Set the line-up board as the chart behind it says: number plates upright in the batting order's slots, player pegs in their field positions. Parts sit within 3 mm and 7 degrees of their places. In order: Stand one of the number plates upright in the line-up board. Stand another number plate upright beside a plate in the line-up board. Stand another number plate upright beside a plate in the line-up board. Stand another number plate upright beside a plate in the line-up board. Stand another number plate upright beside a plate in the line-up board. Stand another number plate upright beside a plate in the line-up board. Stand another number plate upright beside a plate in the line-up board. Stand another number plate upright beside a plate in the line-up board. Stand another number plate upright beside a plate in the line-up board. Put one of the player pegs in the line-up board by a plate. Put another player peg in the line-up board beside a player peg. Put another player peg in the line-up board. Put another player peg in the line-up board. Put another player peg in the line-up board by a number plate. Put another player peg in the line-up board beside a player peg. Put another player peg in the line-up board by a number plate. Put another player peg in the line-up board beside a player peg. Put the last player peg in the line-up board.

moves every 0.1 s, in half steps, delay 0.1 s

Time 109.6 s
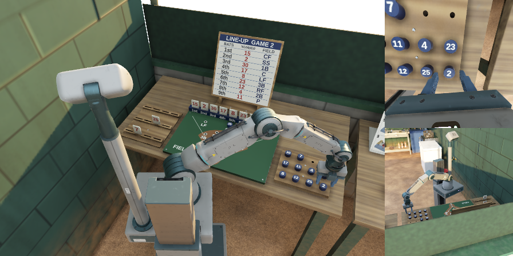C546 R639784429500600499596500474052e560686434

hold
hold
R498508499
R498516499500500500497
R498526499
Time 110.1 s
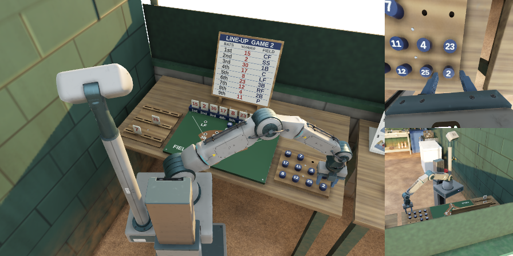C546 R639785429500600499596500473052e560686434

R501530498
R501526498
R500518500
hold
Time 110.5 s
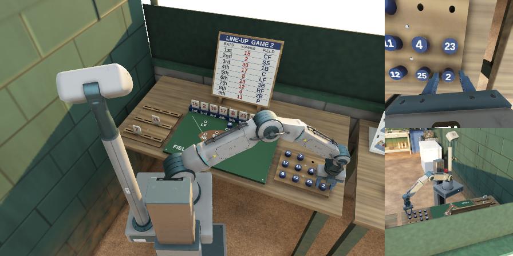C546 R639789428500600499596500474049e561689434

hold
R500500500
R500500500500500500460
R500500500500500500460
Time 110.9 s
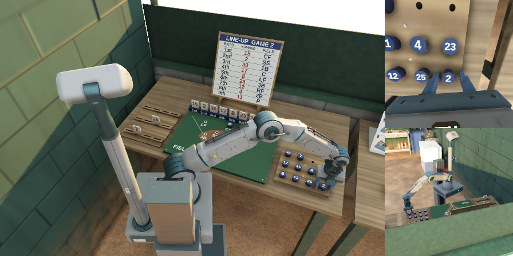C546 R639791429500600499596500474049e562689434

R500500500500500500460
hold
R500492500
R500478500
R492456504
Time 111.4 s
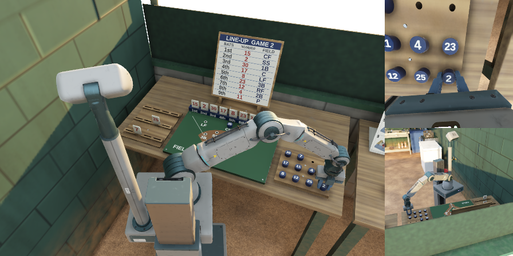C546 R639791429500600499596500474030e562689434

R481436514
R460436533
R433458556e447432542
R414484572
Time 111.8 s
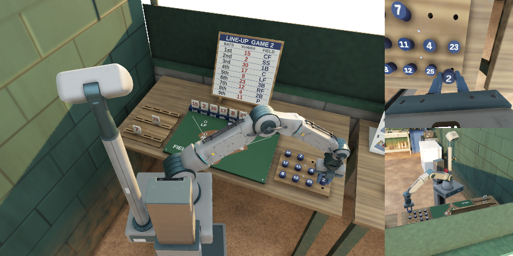C546 R635780431500600499596500473030e557680435

R407496577
R408500575
R408500575500500500500
R408500575
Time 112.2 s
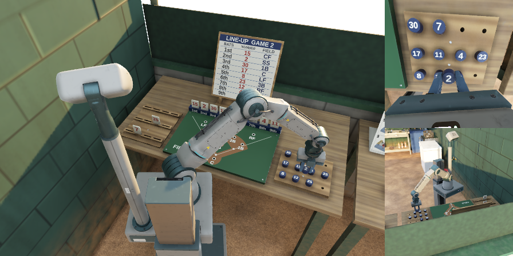C546 R618778446500600499596499473030e545668445

R408500575
R408500575
R409500576
R408500575
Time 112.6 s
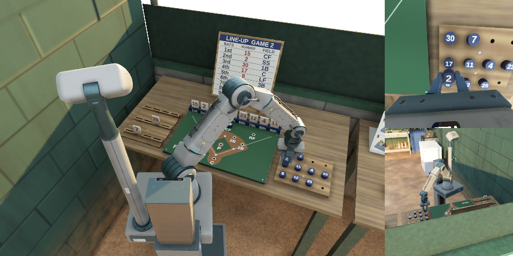C546 R599778461501600499596499473030e533660452

R408500575
R409500573
R409500573
R408500575
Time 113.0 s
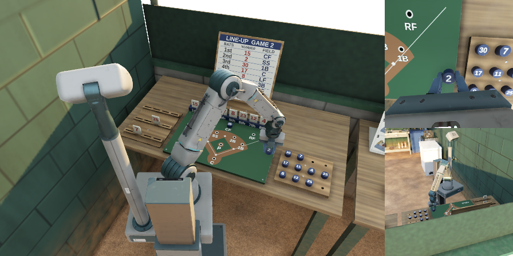C546 R581778476501600499596499473030e522656458

R408500575e440490534
R409500576
R409500576
R409500573
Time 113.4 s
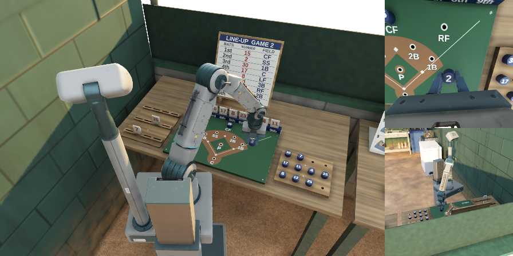C546 R565778490501600499596499473030e510653464

R409500573
R408500575
R408500575
R411500575
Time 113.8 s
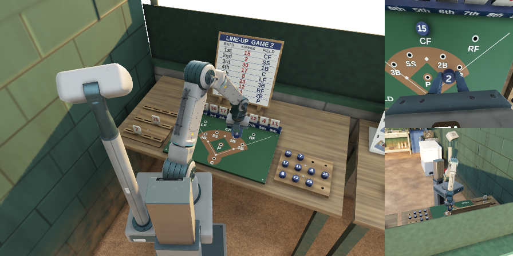C546 R544778507501600499596499473030e499653470

R412502573
R420512564
R439530550
R463538530
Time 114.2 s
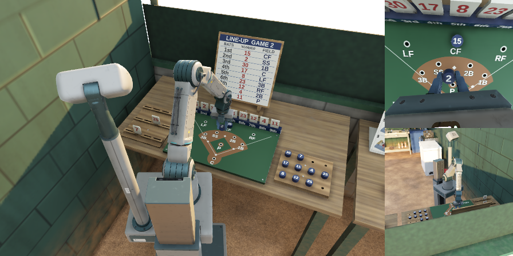C546 R527779521501600500596499473030e489655475

R484536513
R496522502
hold
hold
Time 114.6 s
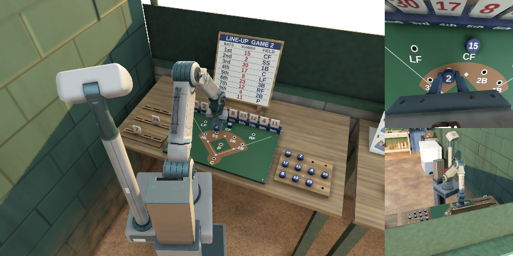C546 R522786525501600500596499473030e488659480

R500500500
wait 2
R500502500
R499504502
R499508502
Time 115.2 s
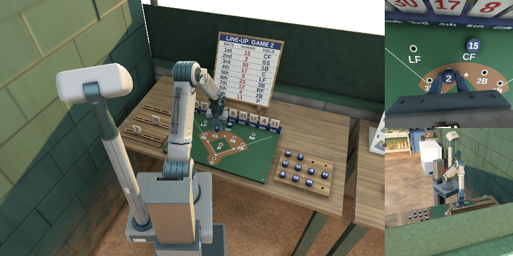C546 R522786525501600500596499473030e488659480

R499510502
R500512500
R500512500
R500512500
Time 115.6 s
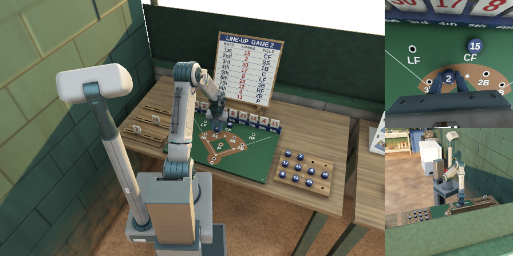C546 R522788525501600500596499473030e488660481

R500512500
R500512500
R500512500
hold
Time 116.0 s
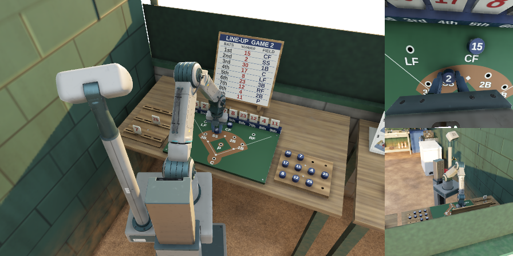C546 R522791525501600500596499473030e489662482

hold
R500502500500500500522
hold
hold
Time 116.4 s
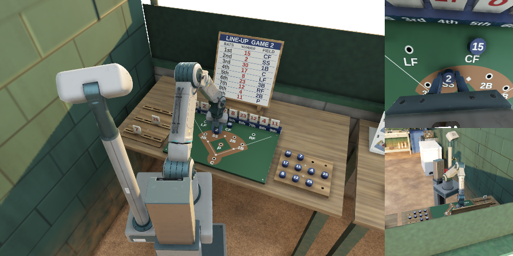C546 R522792525501600500596499473038e489662483

hold
hold
R501490498
R501476498
R513458495
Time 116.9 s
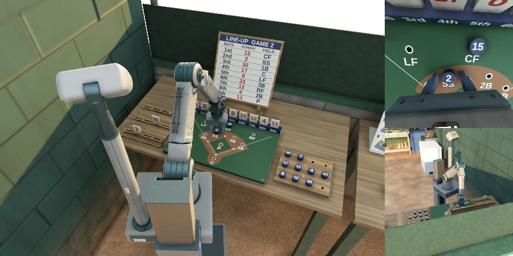C546 R522791525501600500596499473052e489662483

R530444484
R559450470e517474468
R585472456e536488476
R603494449
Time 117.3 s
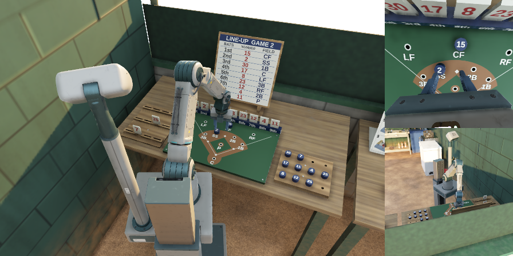C546 R530781521501600500596499473052e490657477

R608502445
R608502445
R605502446
R606502447
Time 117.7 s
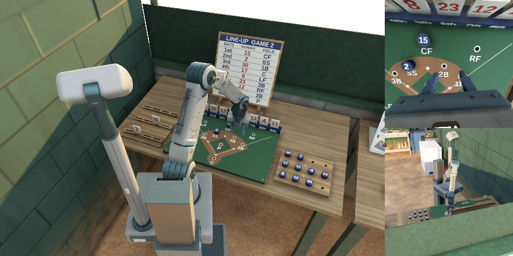C546 R551781510501600500596499473052e502657473

R608502445
R608502445
R606502444
R605502446
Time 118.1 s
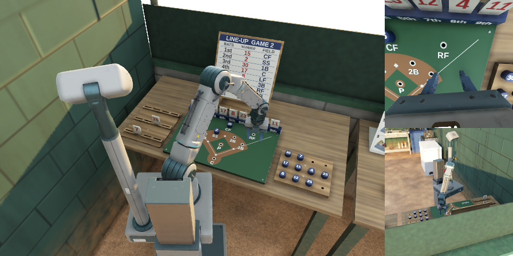C546 R573782499500600499596499473052e515660470

R605502446
R606502447
R606502447
R597502450
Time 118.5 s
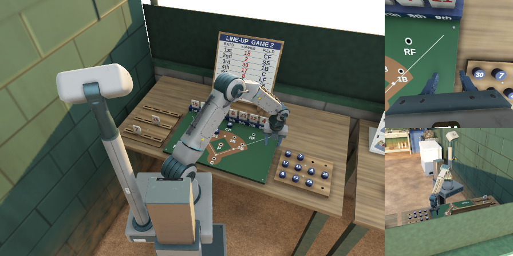C546 R594782488500600499596500473052e528666465

R583504457
R560508468
R537512482e523524499
R517510492
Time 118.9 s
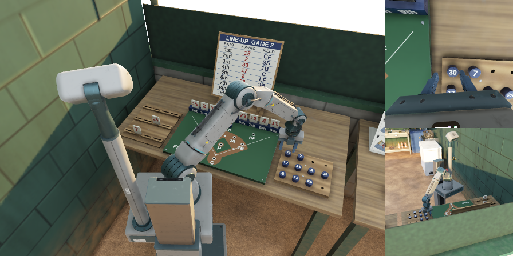C546 R609783480500600499596500474052e539672461

hold
hold
hold
hold
R500506500
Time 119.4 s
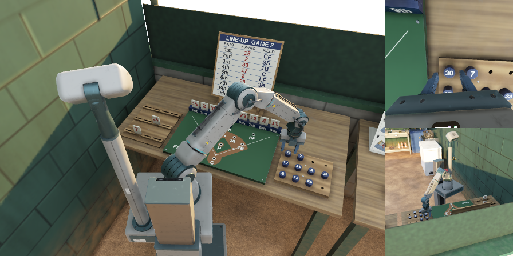C546 R610784480501600499596499473052e540674461

R503514499500500500497
R503524499
R503530499
R500526500
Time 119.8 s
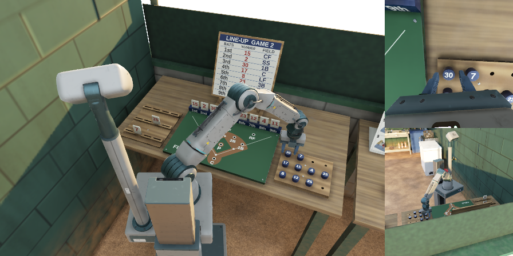C546 R611787480501600499596499474049e541676461

R502518501
hold
hold
hold
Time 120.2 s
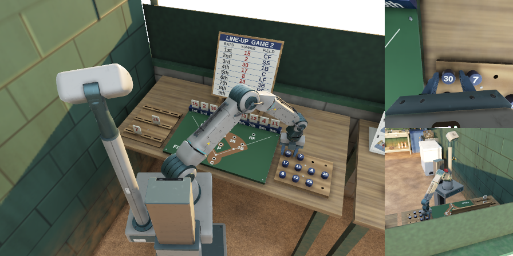C546 R611791480501600499596499474049e543678462

R498500499500500500460
R498500499500500500460
R500500500500500500465
hold
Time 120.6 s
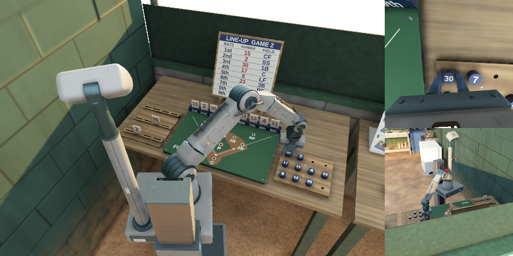C546 R611791479501600499596499474030e543678462

R500494500
R498482499
R494462501
R487440505
R465436515
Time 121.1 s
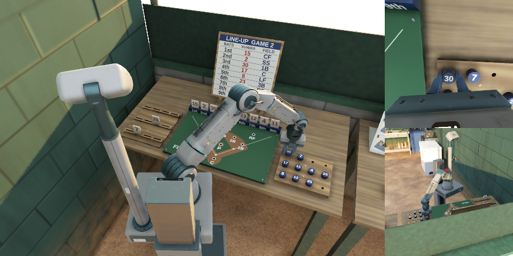C546 R610788479500600499596499473030e541676461

R433454527
R408478536
R398492539
R398498539
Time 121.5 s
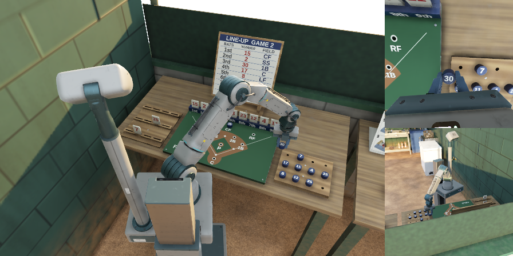C546 R599778484501600499596499473030e531666462

R398500539
R398500539
R398500539
R400502541e439478519
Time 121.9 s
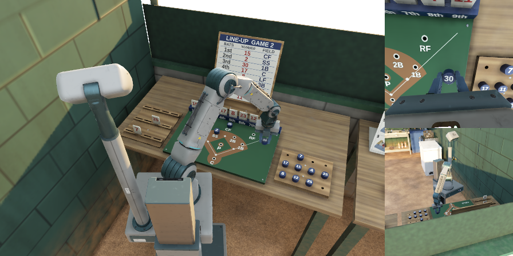C546 R581778491501600499596499473030e519659465

R401506539
R415516532
R442532521
R469538513
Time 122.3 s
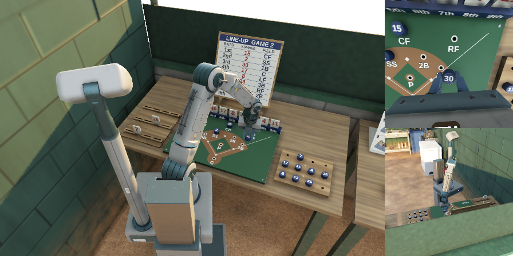C546 R559779500501600499596499473030e508655468

R487534505
R496520502
hold
R503502499
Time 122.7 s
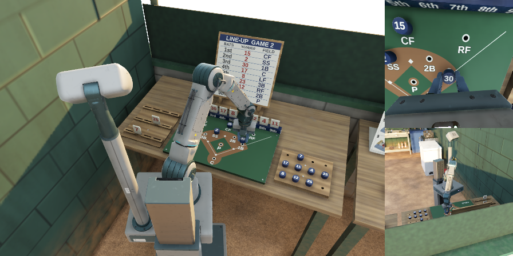C546 R555786501501600499596499473030e509658471

hold
hold
hold
R500502500
R498504499
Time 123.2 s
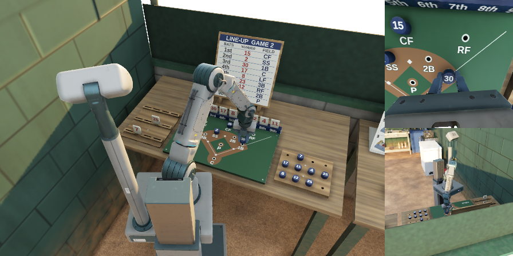C546 R555786501501600500596499473030e509658471

R498508499
R498510499
R500512500
R500512500
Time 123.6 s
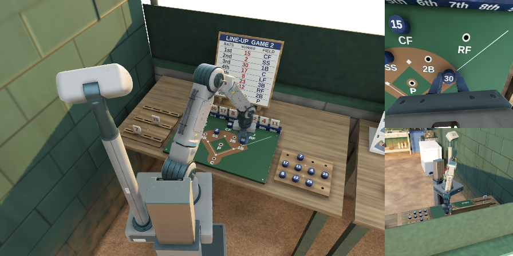C546 R555787501501600499596499473030e509659472

R500512500
R500514500
R500512500
R500510500
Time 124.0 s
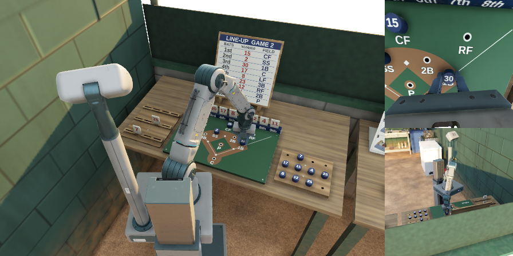C546 R555790501501600499596499473030e511660473

R500506500
hold
hold
R500502500500500500522
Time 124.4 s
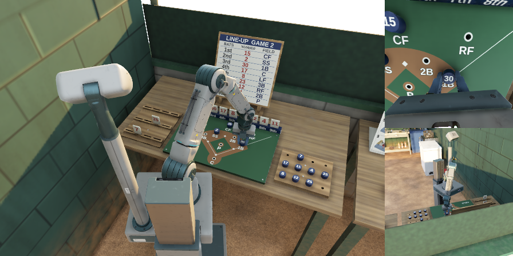C546 R555791501501600499596499473030e511661473

hold
hold
hold
R501496498
R501484498
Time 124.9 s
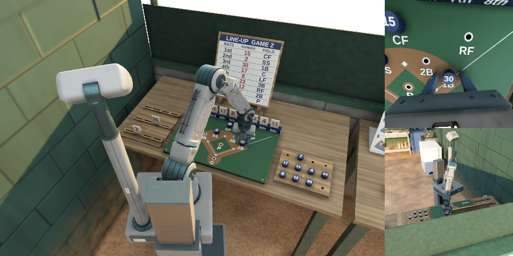C546 R555792501501600499596499473052e511661473

R503470495
R516450487
R535442473
R563458453
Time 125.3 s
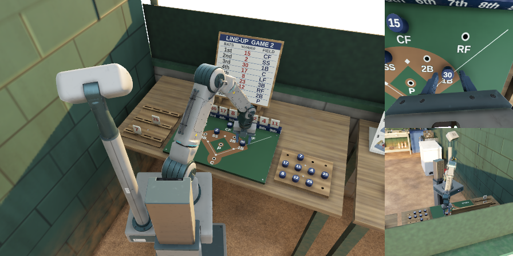C546 R556786500501600499596499473052e510658471

R582484437497500501500
R593500430494500501500
R594504429494500501500
R593504428494500501500
